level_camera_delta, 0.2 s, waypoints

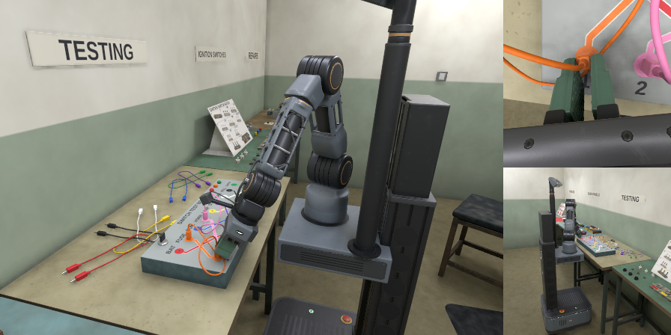R -63 453 655, -48 88 -1, 0 1 100, 11. Base. Camera 532, 1 34 94, 100 -2 0

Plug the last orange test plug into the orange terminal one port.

R501510500500500498489 B500500500
